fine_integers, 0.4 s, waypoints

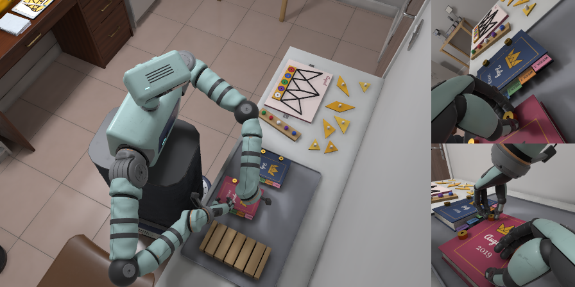R 373 -126 48, -15 69 -70, 97 23 1, 22, tips 13 22 104, 20 57 105, 5 57 105. L 471 -37 46, 0 -1 -100, 9 -100 1, 9, tips 13 -29 104, 19 -50 105, 4 -51 104. Base. Camera 547 -639 1438, -18 46 -87, 94 33 -2
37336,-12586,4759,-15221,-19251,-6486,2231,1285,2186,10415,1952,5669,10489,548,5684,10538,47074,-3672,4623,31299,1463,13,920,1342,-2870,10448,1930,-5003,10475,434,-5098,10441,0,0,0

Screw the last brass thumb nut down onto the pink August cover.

37329,-12582,4383,-15282,-19212,-6390,2484,1250,2231,10416,1949,5646,10490,436,6140,10719,46958,-3678,4644,30797,-5919,-21,0,1131,-4661,9753,1819,-4302,10228,486,-4460,10182,5,4,1
